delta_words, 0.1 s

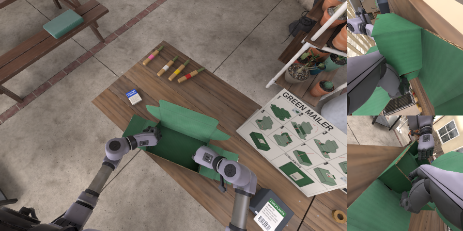R 134 777 94, 11 95 28, -93 0 36, 0, tips 17 36 107, 21 52 110, 5 45 63, -12 43 56, -28 40 51. L -85 766 229, 32 45 83, -93 0 36, 0, tips 13 -36 109, 21 -49 108, 5 -45 63, -12 -43 56, -28 -40 51. Base. Camera 811, 0 93 36, 100 0 0

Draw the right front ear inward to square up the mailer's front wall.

R right 3 up 29 near 4 tipnear 1 ccw 1 tipleft 2t500499500i500501500m500500501r500500500l500500500 L down 4 near 2 tipaway 3 tipright 1t507476484i499518485m500500500r500501501l500500500 B500500500
